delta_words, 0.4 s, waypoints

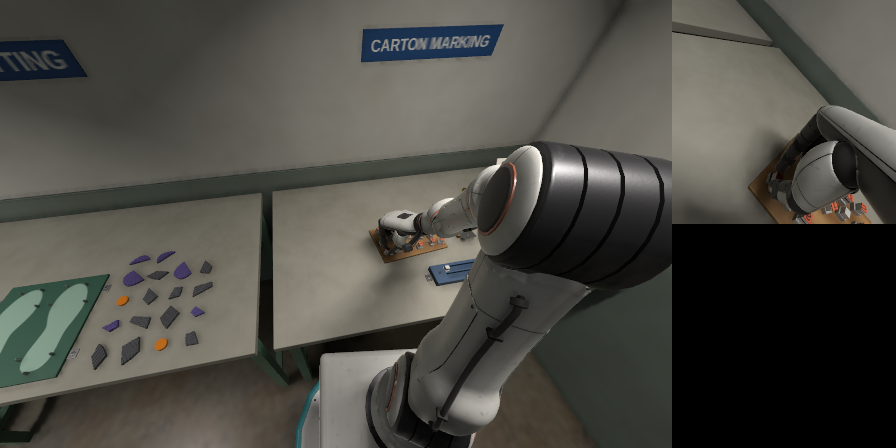R 187 683 510, -1 100 1, -56 -1 83, 2, tips 21 48 177, 23 80 178, 9 62 104, -14 57 93, -30 56 84. Base. Camera 729, 0 74 67, 100 0 0

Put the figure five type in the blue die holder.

R right 2 up 20 near 1 tipaway 0 close 1t501511497i501491497m500499492r500500493l501501494
